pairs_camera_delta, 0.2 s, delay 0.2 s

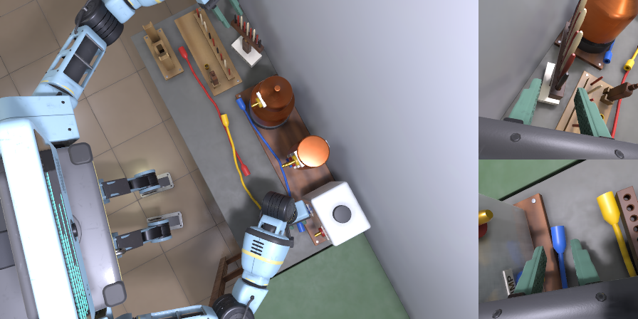R 185 203 1120, 39 37 84, -88 41 22, 33. L -21 -423 1045, 50 54 68, -69 72 -6, 44. Camera 2004, 0 -6 -100

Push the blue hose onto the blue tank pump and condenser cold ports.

R: position x=+4 y=+8 z=+13 | L: position x=-31 y=-22 z=-39 rotation rx=-3.8 ry=-7.5 rz=-8.1
